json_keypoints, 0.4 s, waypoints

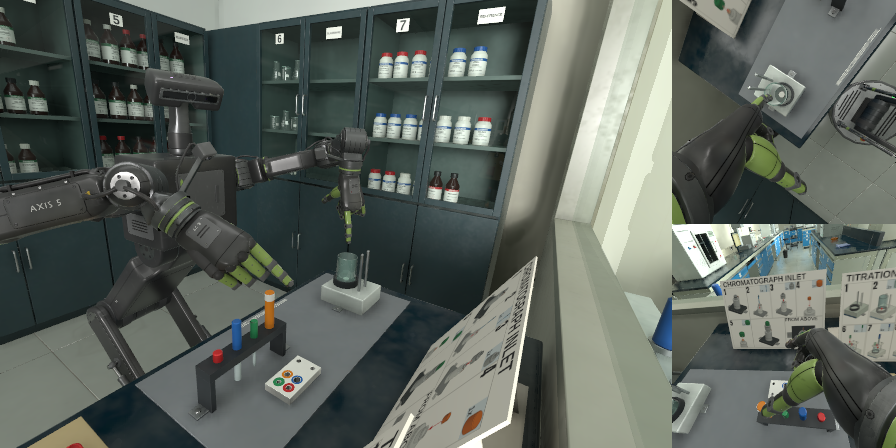R 529 -268 1081, 22 65 -72, 95 -33 0, 70, tips 15 -12 123, 17 103 125, 6 43 81, -10 40 66, -21 39 59. L 446 151 1064, -57 29 -76, -68 34 64, 86, tips 15 12 123, 26 -143 97, 6 -34 70, -9 -30 67, -30 -56 72. Base. Camera 833 -660 1310, -40 87 -29, 90 44 7
{"right": {"points": [502.6, -346.4, 1167.6, 486.8, -253.2, 1081.0, 571.9, -282.5, 1080.8], "thumb": [15.0, -12.2, 123.0], "index": [16.7, 102.9, 124.8], "middle": [6.0, 42.9, 81.2], "ring": [-9.7, 40.2, 66.1], "little": [-21.3, 38.9, 59.3]}, "left": {"points": [514.5, 116.2, 1155.9, 409.5, 169.6, 1098.3, 481.7, 133.1, 1030.1], "thumb": [14.7, 12.2, 123.0], "index": [26.2, -143.4, 96.7], "middle": [5.7, -33.6, 70.3], "ring": [-9.1, -29.8, 66.5], "little": [-29.8, -56.1, 72.1]}, "base": [0.0, 0.0, 0.000]}

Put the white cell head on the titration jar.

{"right": {"points": [503.0, -346.6, 1166.9, 475.0, -249.3, 1080.3, 584.7, -287.0, 1080.0], "thumb": [15.2, -11.8, 123.3], "index": [24.1, 105.7, 123.8], "middle": [6.1, 105.0, 125.4], "ring": [-9.7, 40.3, 65.9], "little": [-20.8, 39.0, 58.5]}, "left": {"points": [514.9, 116.9, 1156.4, 409.4, 169.7, 1098.9, 481.8, 133.0, 1030.4], "thumb": [14.8, 12.0, 123.0], "index": [26.3, -143.9, 97.0], "middle": [5.7, -33.7, 69.9], "ring": [-9.1, -30.6, 64.8], "little": [-31.2, -53.1, 71.6]}, "base": [0.2, -0.1, 0.000]}
